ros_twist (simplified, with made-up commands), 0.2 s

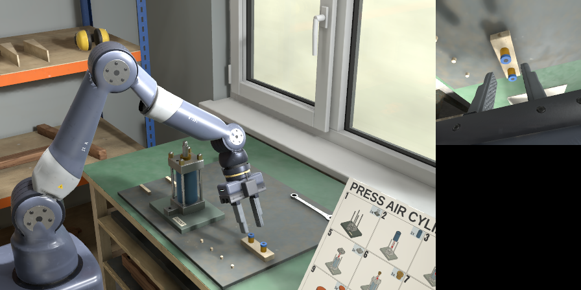R 510 -216 77, 1 -42 -91, 100 3 0, 38. Base. Camera -233 -1166 826, 52 76 -40, 82 -57 -2

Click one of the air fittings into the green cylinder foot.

twist: {linear: {x: -0.001, y: 0.004, z: -0.058}, angular: {x: 0.00, y: 0.00, z: 0.00}}
gripper: {position: 0.038}
cmd_vel: {linear: {x: 0.000, y: 0.000}, angular: {z: 0.00}}
